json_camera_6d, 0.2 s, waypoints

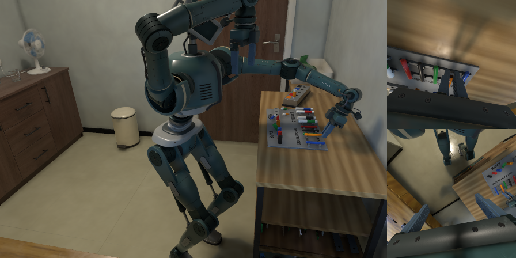R 165 -209 936, 5 89 45, 58 -40 71, 110. L 601 24 1295, -33 80 51, -21 46 -86, 10. Base. Camera 1486, -5 -89 -45
{"right": {"position": [0.165, -0.209, 0.936], "rotation": [-0.816, -0.226, 0.532, 0.576, -0.397, 0.715], "gripper": 0.110}, "left": {"position": [0.601, 0.024, 1.295], "rotation": [0.918, 0.395, -0.017, -0.214, 0.459, -0.862], "gripper": 0.010}, "base": [0.000, 0.000, 0.000]}

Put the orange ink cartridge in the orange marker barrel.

{"right": {"position": [0.165, -0.209, 0.936], "rotation": [-0.816, -0.226, 0.532, 0.576, -0.397, 0.715], "gripper": 0.110}, "left": {"position": [0.598, -0.020, 1.274], "rotation": [0.918, 0.396, -0.017, -0.214, 0.458, -0.863], "gripper": 0.000}, "base": [0.000, 0.000, 0.000]}
